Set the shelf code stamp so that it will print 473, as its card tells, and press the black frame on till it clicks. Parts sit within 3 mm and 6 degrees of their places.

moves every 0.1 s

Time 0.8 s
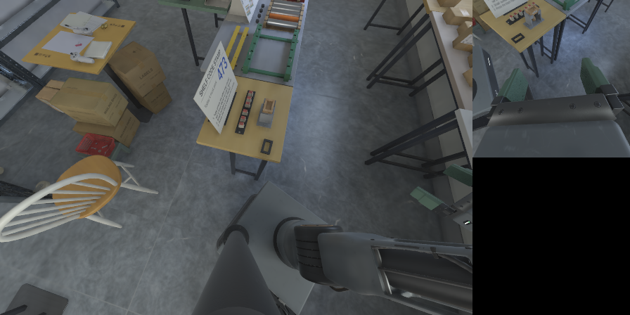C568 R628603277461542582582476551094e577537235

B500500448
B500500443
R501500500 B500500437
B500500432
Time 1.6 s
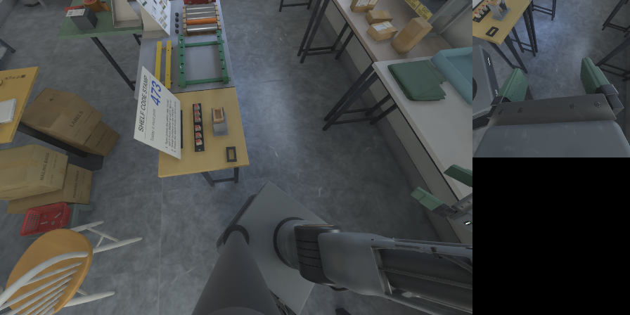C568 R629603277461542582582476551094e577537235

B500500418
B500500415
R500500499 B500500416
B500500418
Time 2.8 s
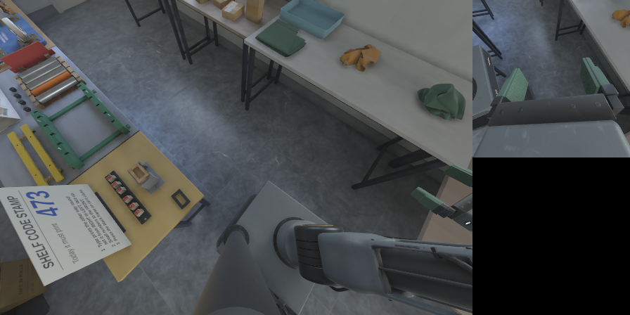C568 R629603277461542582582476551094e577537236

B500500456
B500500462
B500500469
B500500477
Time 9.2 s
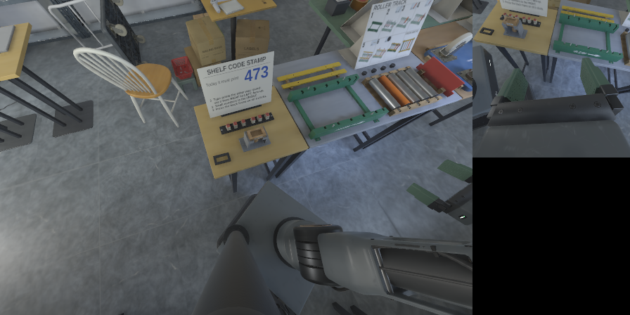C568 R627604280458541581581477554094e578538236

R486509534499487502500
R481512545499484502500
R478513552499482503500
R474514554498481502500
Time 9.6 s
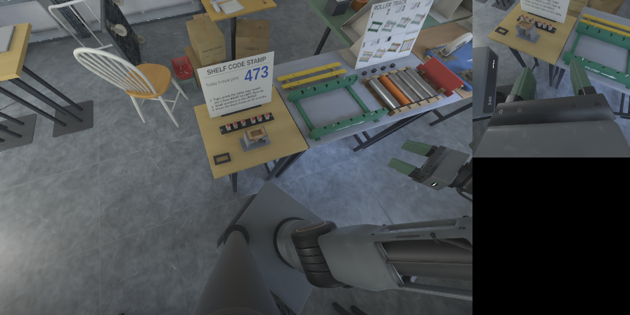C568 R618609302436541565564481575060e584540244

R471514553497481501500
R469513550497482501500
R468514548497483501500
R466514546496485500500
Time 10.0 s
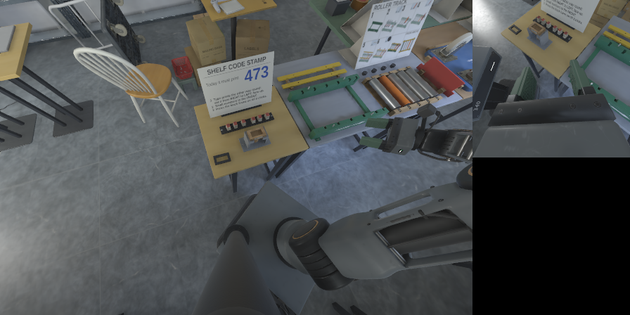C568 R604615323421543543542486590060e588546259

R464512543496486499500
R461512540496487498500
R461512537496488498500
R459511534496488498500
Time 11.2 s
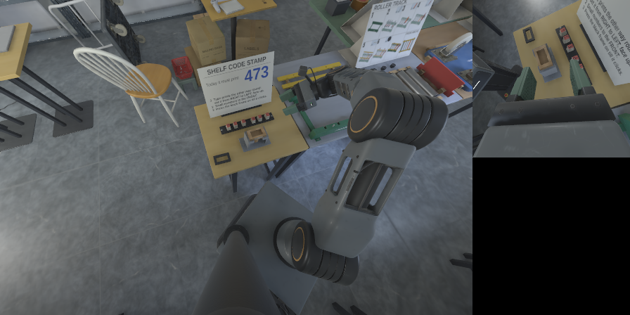C568 R544630360417555490489502599060e569561293

R442511511500488498500
R440512509501488498500
R440512507501488499500
R440516505501488499500
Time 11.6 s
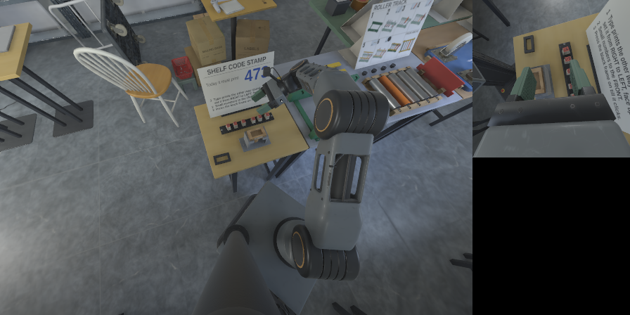C568 R517635363422558474470502595060e556568300

R442521505502489499500
R447529504502491500500
R454537504501494500500
R467541503
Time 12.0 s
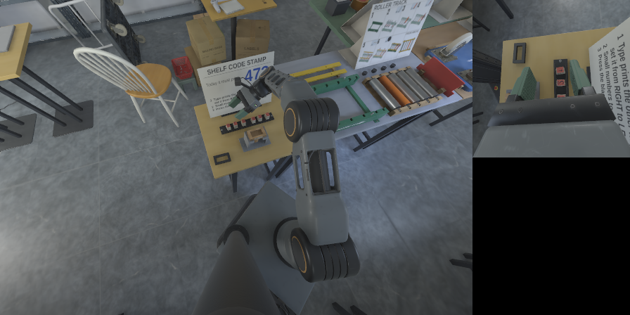C568 R495649365427559466458501591060e544581306

R480539502
R492529501
R498518501
R500508500
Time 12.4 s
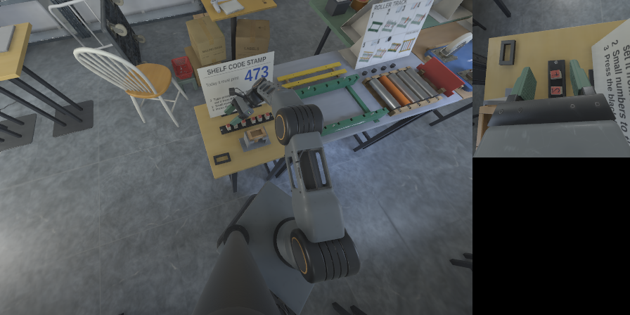C568 R491659365426559466459501591060e540590309

hold
hold
hold
R498503499500499500478
R494507498
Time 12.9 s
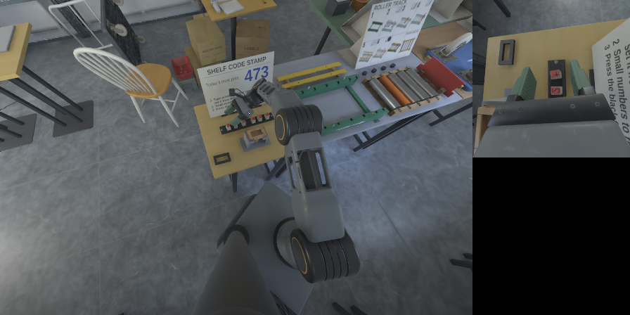C568 R491660365426559466459500591060e540591309

R490514496
R487518495
R490520495
R496519498
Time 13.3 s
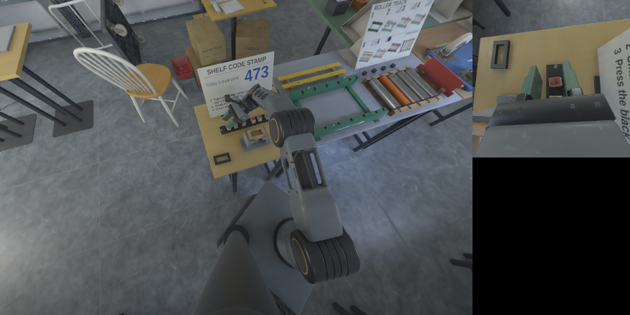C568 R486668363427559466458501591038e538595310

R499515500
R500511500
R500506499
hold
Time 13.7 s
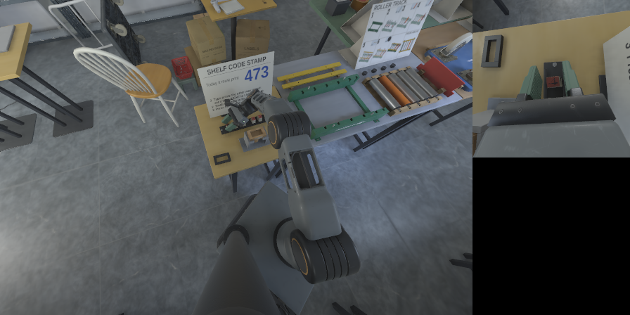C568 R486673363427559466458501591038e537599311

hold
R500500500501500500474
hold
R500499500500500500500
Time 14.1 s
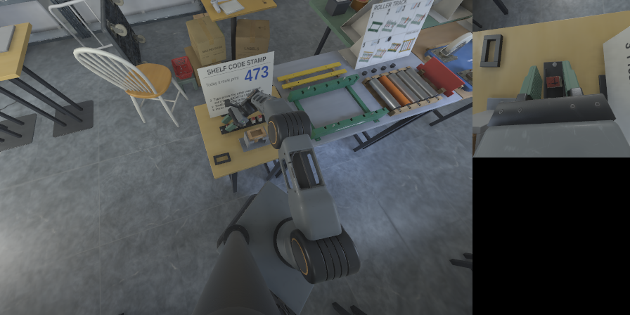C568 R486673363427559466458500591035e537598311

hold
hold
hold
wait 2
R500494500
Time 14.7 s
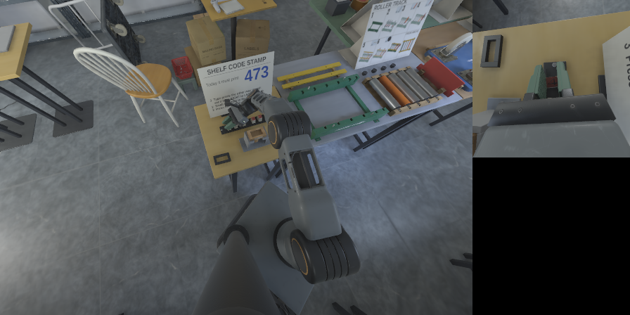C568 R486673363426559466458500591021e537598311

R500486500
R500473500
R501461500500501500500
R502454499499506499500
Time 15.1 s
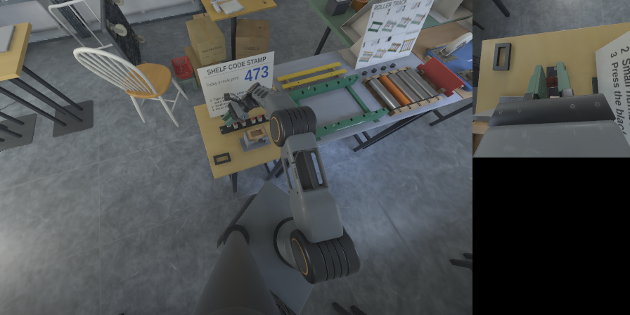C568 R486664363426559467459500591021e538590309

R504455499498513498500
R507465498496524496500
R510479497495532495500
R511488497494534494500
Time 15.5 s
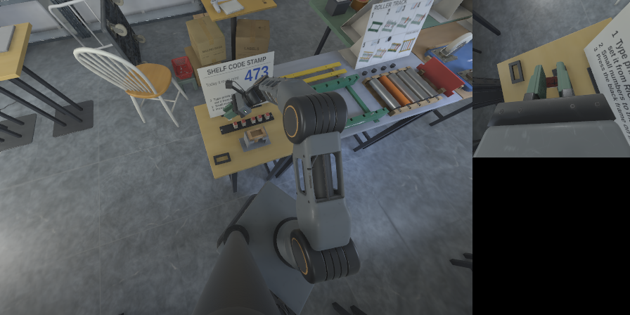C568 R489647362422562490492506599021e541569299

R511494497494533493500
R510497498495533493500
R510498497496533493500
R509500498497532493500
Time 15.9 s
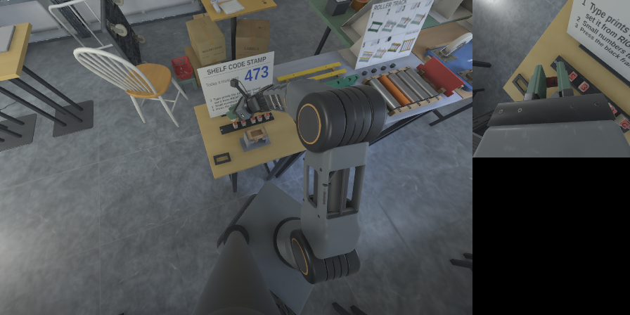C568 R494645361431569522542513590021e541556289

R509500498498531493500
R509500498498530493500
R509500498498530494500
R509500498499529494500
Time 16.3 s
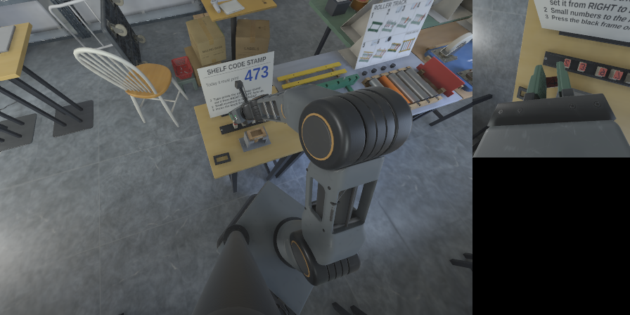C568 R497645360454576546579510561021e538549280

R510500497500530494500
R510500497501530494500
R510500497501529494500
R510501496501529494500
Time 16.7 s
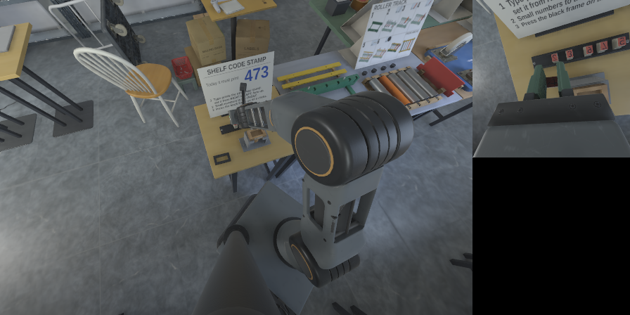C568 R501645359481578560597504526021e534547275

R510500496502528495500
R510500496503529495500
R510500495503530494500
R510499494504530494500
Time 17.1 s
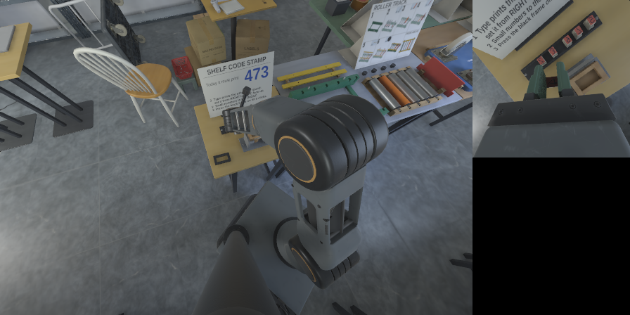C568 R506646357518576562597496477021e528549275

R511500493504531494500
R511500493504531493500
R512500492505531493500
R514499490505532492500
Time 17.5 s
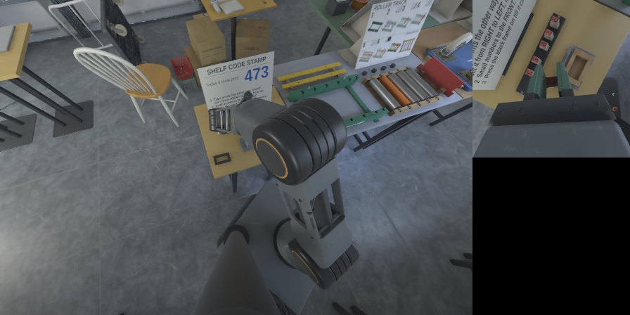C568 R511646354552569550575491435021e521554278

R516499488504533492500
R519501486503530492500
R521503485501526492500
R516505489500516494500
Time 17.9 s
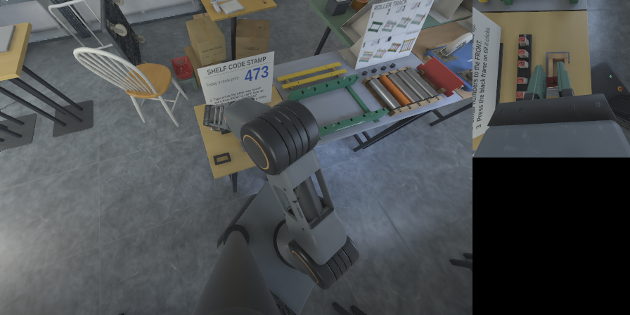C568 R519646348576560523538488408021e518561284

R509508494499507497500
R504506497
hold
hold
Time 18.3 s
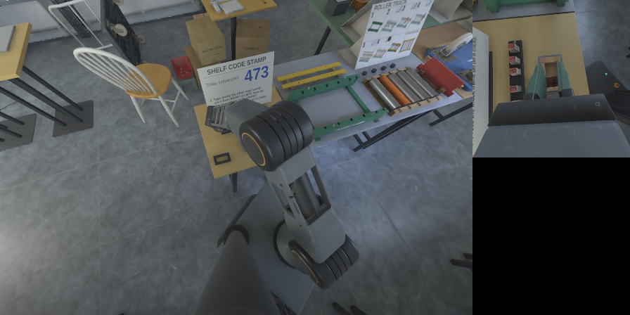C568 R522648346579558518532486406021e517563286

R511503504
R521506508
R524508508
R519508506
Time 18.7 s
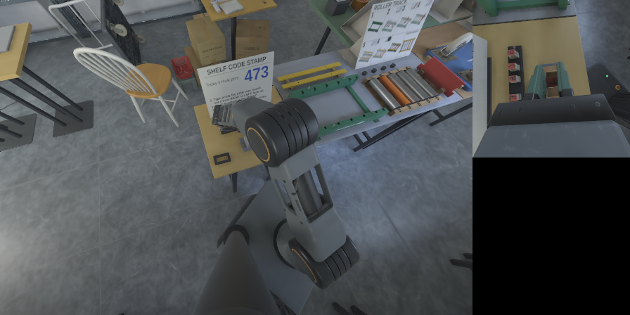C568 R529651349579558518532486406021e520563288

R510508503
R504508501
R500505501501500500500
R499502503502500501500
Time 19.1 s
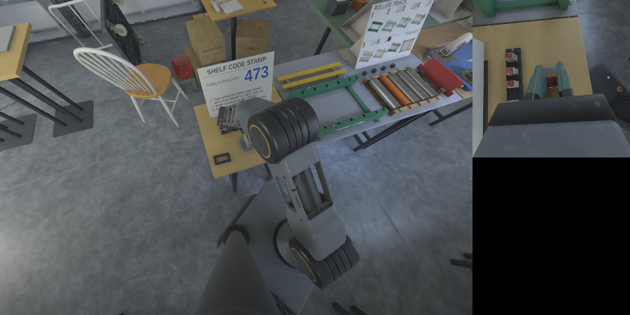C568 R531654350579558518532486406021e521565290

R499502501505500502500
R500504498508500503500
R501504497508500503500
R502504498507500502500
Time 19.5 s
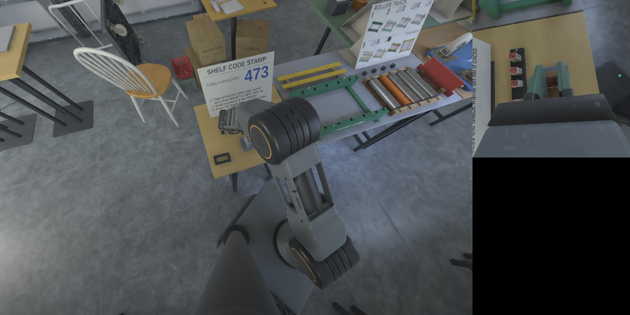C568 R531655349577559524532497405021e521564289

R502503499
R502502499
hold
hold
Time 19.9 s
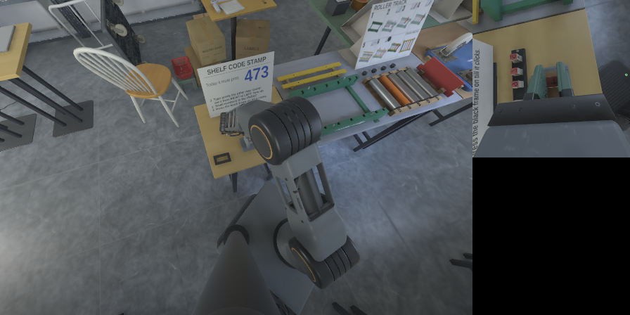C568 R532656349577559526532500405021e521563289

hold
R501501500500500500517
hold
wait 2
R500500500
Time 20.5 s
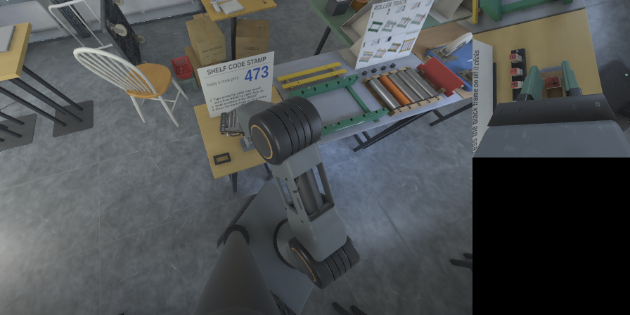C568 R532656349577559526532500405038e521563289

hold
R500496500
R500489500
R501483507
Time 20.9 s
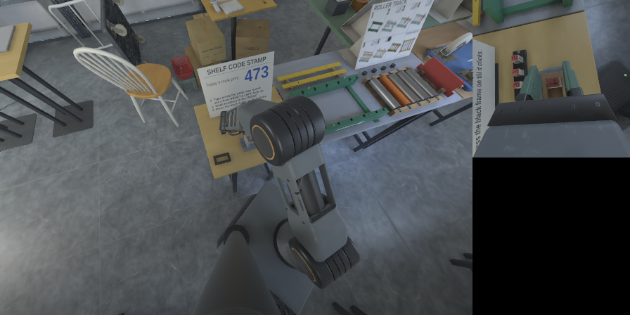C568 R532654349577559526532500405038e522562288

R502480520500501500500
R504484535
R506492548500501500500
R507504552500501500500
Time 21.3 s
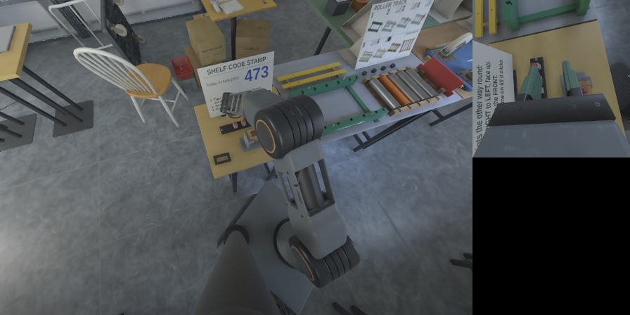C568 R534647366577559525530500405038e524566292

R506515551500501500500
R505527540
R503539523
R501538508
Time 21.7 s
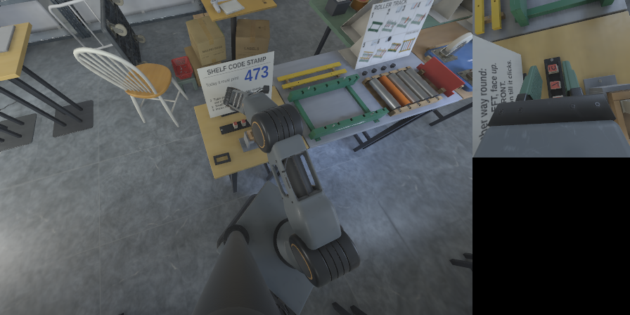C568 R535660380577559523529499404038e524584303

R500528502
R500515500
R500506500
hold
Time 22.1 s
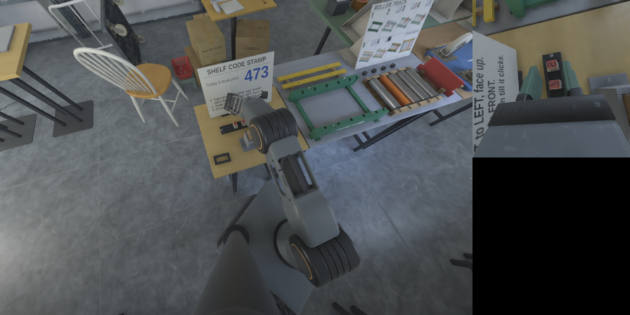C568 R535666381577559524530500405038e524589304

hold
hold
R501503500
R501507500
R501512500
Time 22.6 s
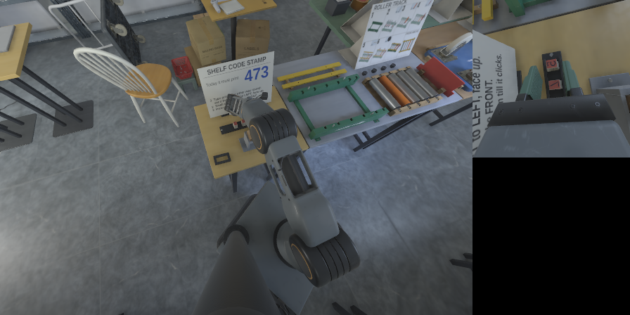C568 R536668381577559524530500405038e524590305

R501515500
R500513500
R500509500
hold
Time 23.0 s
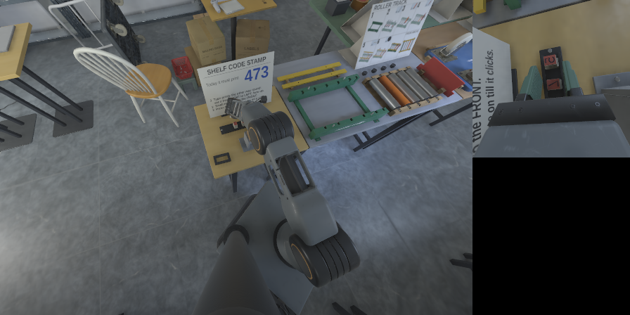C568 R536673381577559524530500405038e523594306

R500502499
R500501499500500500474
R500500500
hold
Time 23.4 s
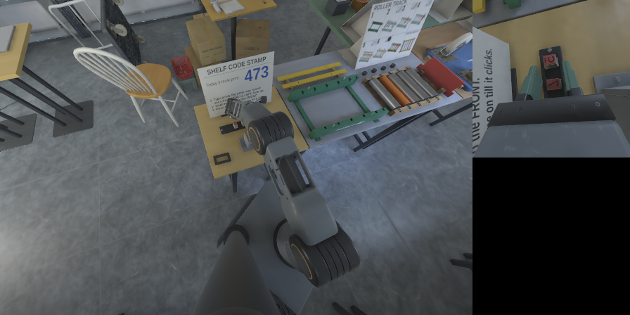C568 R536673381577559524530500405033e523595306

hold
hold
hold
hold
hold
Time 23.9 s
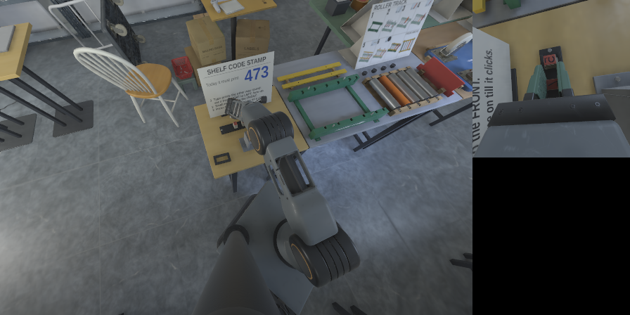C568 R536673381577559524530500405021e523595306

R500494500
R500485500
R500472500
R500461500500499500500
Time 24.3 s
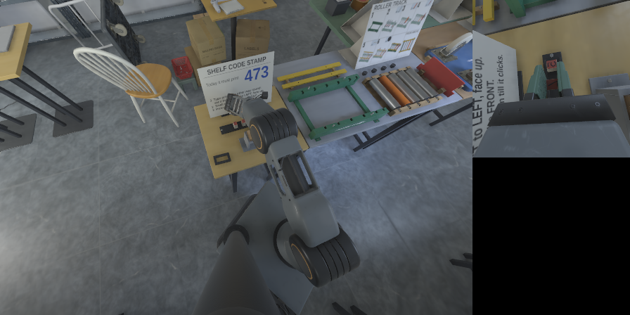C568 R536664381577559525530500405021e524590304

R500457499498492500500
R499459498495483501500
R498469497492475501500
R498481495491470501500
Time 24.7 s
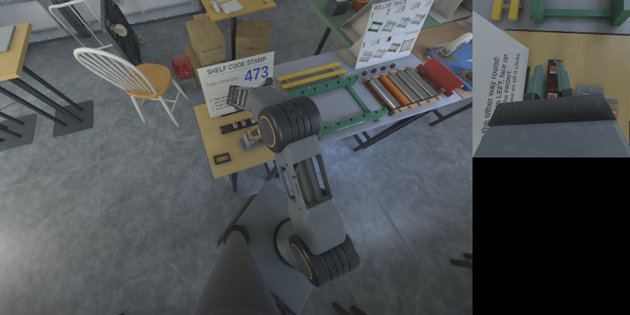C568 R535649380567562541557493418021e527572297

R497490495491468501500
R496493494491468501500
R496496494491468501500
R496497493492468501500
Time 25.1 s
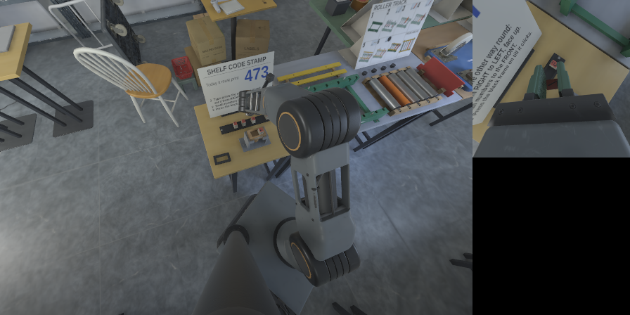C568 R534647377545568557586486450021e533558289

R496498493493469501500
R495499493493470501500
R495500494494470501500
R496500493495470501500
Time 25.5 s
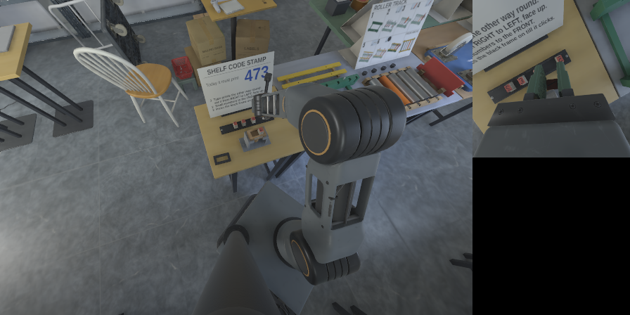C568 R531646374511575565599483502021e540551283

R496500492496470502500
R496500492497470502500
R496501491498471502500
R496501491499471503500
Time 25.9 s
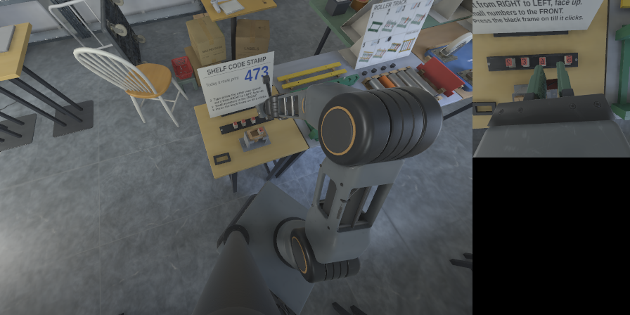C568 R529646370481577561588486545021e546548281

R497501491499471503500
R497501490500471503500
R497500490500470503500
R497499490501470504500
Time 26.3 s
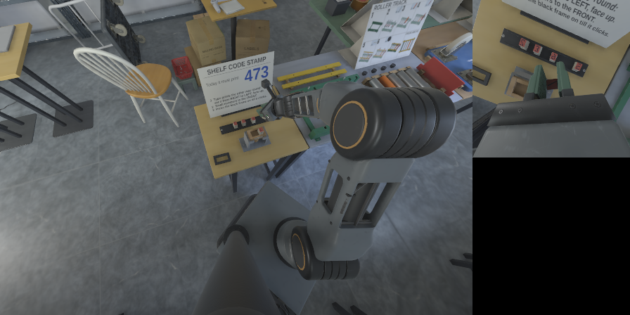C568 R528646366454576546560488579021e551549283

R498500489501470505500
R499500488502470506500
R499500487503470506500
R499500486503469507500
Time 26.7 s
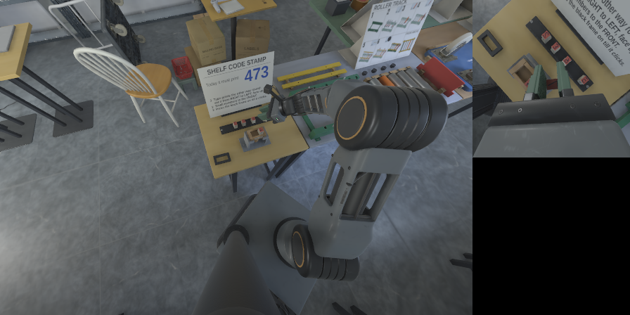C568 R527646360432570522519488597021e556553287

R499500484502469507500
R499500482502470508500
R499500478501473508500
R499501476499476508500
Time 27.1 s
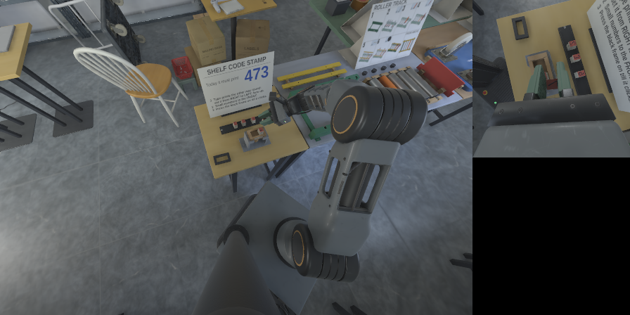C568 R527646353422562495482485597021e559559293

R499502480498485505500
R499504486498493503500
R499502492
hold
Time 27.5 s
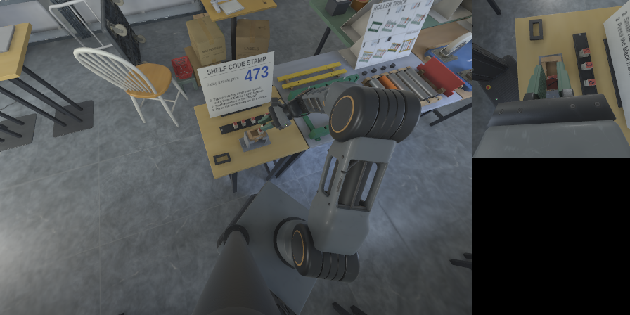C568 R527647346420558482469486594021e560561294

hold
R492499499500499500500
R483498496
R480499494
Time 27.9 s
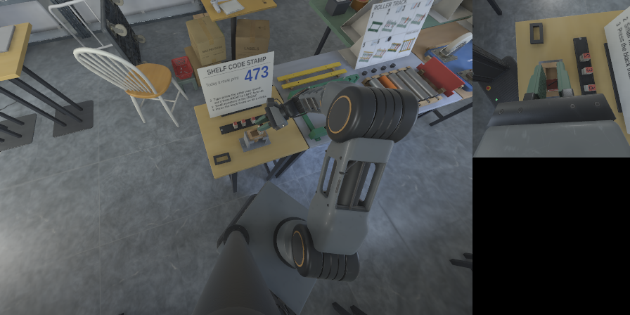C568 R522647345421558481468486594021e558561294

R483500494
R490502497500500500500
R496504499
R500508500
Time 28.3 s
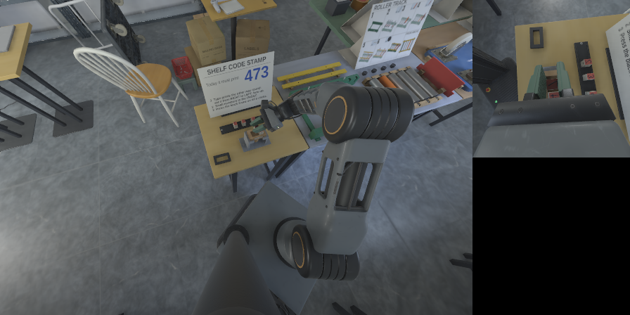C568 R518648344421558481468486594021e555560294

R502511500
R502512500
R502511500
R502507499
